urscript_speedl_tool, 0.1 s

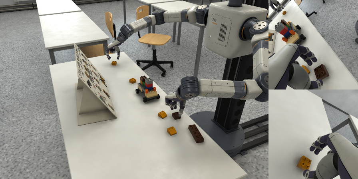R -166 638 1462, 0 100 0, -99 0 16, 48, tips 15 15 124, 24 78 125, 6 78 125, -10 40 66, -22 39 60. L 190 651 841, 0 100 0, 33 0 -94, 43, tips 15 -18 124, 24 -76 125, 6 -76 125, -10 -40 66, -21 -39 60. Base. Camera 1455, -1 53 85, 100 2 0

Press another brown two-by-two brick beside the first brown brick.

speedl(in_tool([0.000, 0.000, 0.000, 0.00, 0.00, 0.00]), a=5) # right
rq_move(129) # right
set_thumb([0.000, 0.000, 0.000]) # right
set_index([0.000, 0.000, 0.000]) # right
set_middle([0.000, 0.000, 0.000]) # right
set_ring([0.000, 0.000, 0.000]) # right
set_little([0.000, 0.000, 0.000]) # right
speedl(in_tool([0.008, 0.001, 0.051, 0.00, 0.00, 0.00]), a=5) # left
rq_move(140) # left
set_thumb([0.000, 0.000, 0.000]) # left
set_index([0.000, 0.000, 0.000]) # left
set_middle([0.000, 0.000, 0.000]) # left
set_ring([0.000, 0.000, 0.000]) # left
set_little([0.000, 0.000, 0.000]) # left
set_base([0.000, 0.000, 0.00])
